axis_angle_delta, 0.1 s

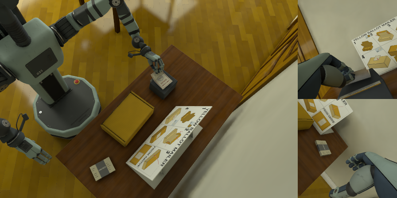R 478 -276 204, 14 1 -99, 99 9 14, 69, tips 13 -1 105, 18 80 105, 3 80 105, -10 80 102. L 546 402 112, 70 -34 -62, -70 -21 -68, 0, tips 12 -37 103, 18 -42 105, 3 -48 103, -10 -54 101. Base. Camera 870 -143 1184, -21 34 -92, 75 66 7

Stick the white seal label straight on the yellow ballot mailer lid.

right position: -0.2 0.0 0.1; rotation: 0.78 -0.62 0.07 0.1; gripper: 6.9; thumb: 0.0 0.1 0.0; index: 0.0 0.0 0.0; middle: 0.0 0.0 0.0; ring: 0.0 0.1 0.0
left position: 0.9 0.0 2.2; rotation: 0.46 -0.83 -0.31 0.1; thumb: 0.4 -2.2 -1.1; index: -0.2 1.9 -0.9; middle: 0.0 0.3 -0.1; ring: 0.0 0.1 0.0
base: 0.0 0.0 0.0
